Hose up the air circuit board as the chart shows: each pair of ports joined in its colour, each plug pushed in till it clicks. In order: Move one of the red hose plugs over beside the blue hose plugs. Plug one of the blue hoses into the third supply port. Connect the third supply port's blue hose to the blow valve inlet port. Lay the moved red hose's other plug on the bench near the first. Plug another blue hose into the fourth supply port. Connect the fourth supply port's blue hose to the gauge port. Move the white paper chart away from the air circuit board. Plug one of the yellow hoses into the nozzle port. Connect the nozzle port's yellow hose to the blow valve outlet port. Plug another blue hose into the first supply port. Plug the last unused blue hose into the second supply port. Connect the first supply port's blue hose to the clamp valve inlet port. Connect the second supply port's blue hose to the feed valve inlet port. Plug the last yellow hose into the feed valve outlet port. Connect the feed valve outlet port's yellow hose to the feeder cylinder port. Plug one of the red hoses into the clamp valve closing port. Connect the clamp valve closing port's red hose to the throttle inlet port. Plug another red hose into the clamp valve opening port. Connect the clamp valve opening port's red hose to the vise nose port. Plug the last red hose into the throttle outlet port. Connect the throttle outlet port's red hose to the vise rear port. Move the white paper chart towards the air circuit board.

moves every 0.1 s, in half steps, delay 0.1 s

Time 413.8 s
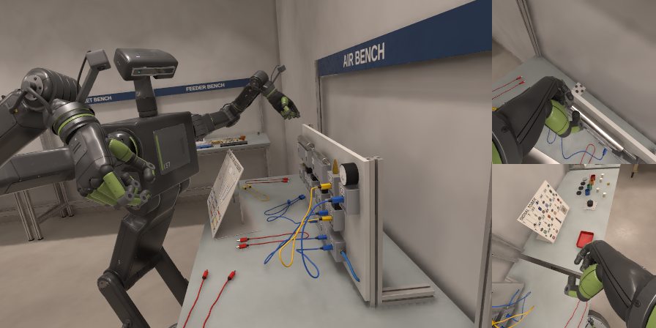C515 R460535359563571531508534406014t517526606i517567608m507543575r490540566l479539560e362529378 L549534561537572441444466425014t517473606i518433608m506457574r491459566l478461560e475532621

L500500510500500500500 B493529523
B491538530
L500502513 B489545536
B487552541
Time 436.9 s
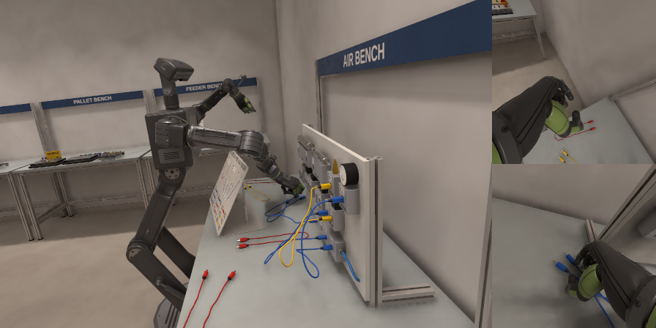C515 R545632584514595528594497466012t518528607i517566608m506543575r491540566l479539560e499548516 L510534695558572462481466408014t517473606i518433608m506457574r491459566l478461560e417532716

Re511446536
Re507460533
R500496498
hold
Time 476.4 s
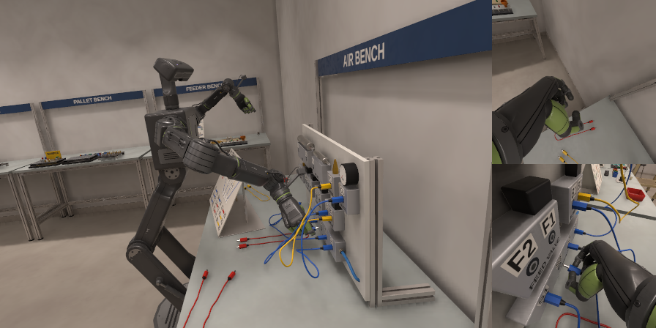C515 R543622471552585504499506400002t519534606i519558608m507545565r490542558l479541553e462545459 L510534694558572462481466408014t517473606i518433608m506457574r491459566l478461560e417532716

R505510503
R507508502
R506502500
R504498501t499503499i500496498m500499501r500500501
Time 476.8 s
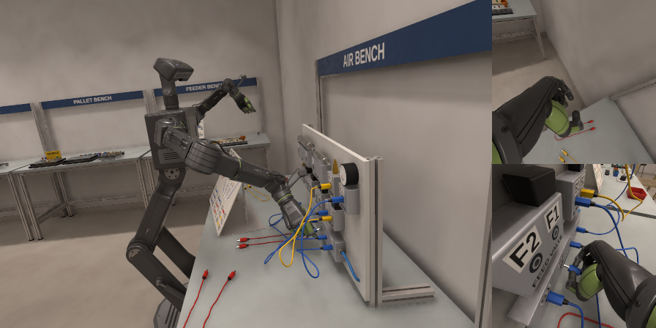C515 R544624472552585504499506400002t519534606i519558608m507545565r490542558l479541553e464546460 L510534694558572462481466408014t517473606i518433608m506457574r491459566l478461560e417532716

R504496501
R506496499
R508496498
R506496500r500500499
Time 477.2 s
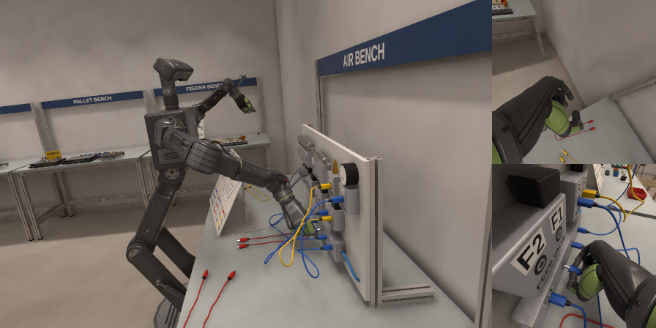C515 R545624471552586504499506400002t518534606i518558608m507544566r490542559l479541553e464546461 L510534694558572462481466408014t517473606i518433608m506457574r491459566l478461560e417532716

Rt501504498i501495497m500501499l500500499
R500494500t501505498i501494497m500501498r500500498
R500490498l500500498
R499490496m500500498r500501498
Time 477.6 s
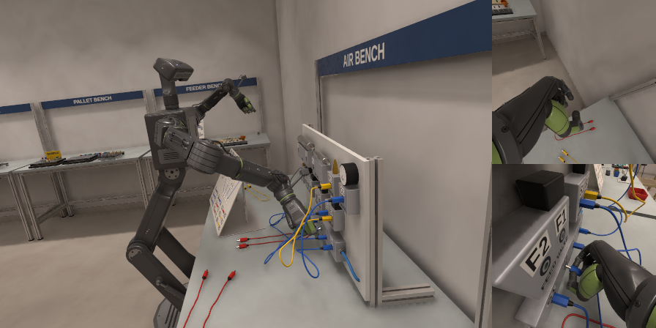C515 R546623472552585504499506400002t518534606i518557608m507545564r490542557l478541552e464546461 L510534695558572462481466408014t517473606i518433608m506457574r491459566l478461560e417532716

R500490498t501504498i501495498
R500492498t501503499i501497499
Ri501496498m500500501r500499501l500500501
Rt501504498i501495497
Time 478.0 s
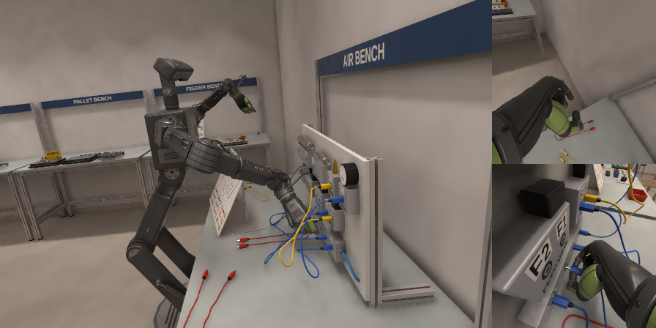C515 R546622471552585504499506400002t518534606i519558609m507544563r490543556l478541551e464545461 L510534694558572462481466408014t517473606i518433608m506457574r491459566l478461560e417532716

Rt501503498i501496497
Rt501504498i501495497m500500501
Rt501507497i501492496l501500501
Rt502512494i502489493l501500500
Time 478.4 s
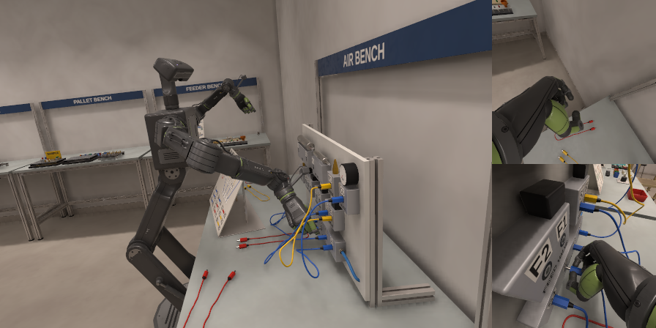C515 R546622471552585504499506400002t518534606i519557608m507545565r490542557l478541552e464545461 L510534695558572462481466408014t517473606i518433608m506457574r491459566l478461560e417532716

R504496499i502488493m500500499r499501499
R510496499l500500499
R515496500t502514493i502487492m500500498
R515496500t502516491i503485490e515496509
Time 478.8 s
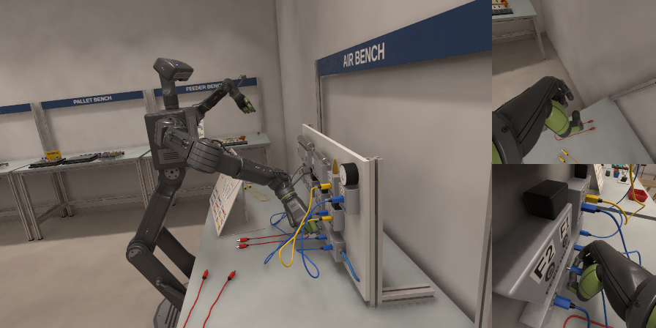C515 R548622471551586504499506400002t518534606i518557608m507545564r490543557l478541552e465546461 L510534694558572462481466408014t517473606i518433608m506457574r491459566l478461560e417532716

R515496500t503518490i504483489
R515496500t504520488i504481487
R515496500t505522487i505479485l500501499
Rm500501500r500500499
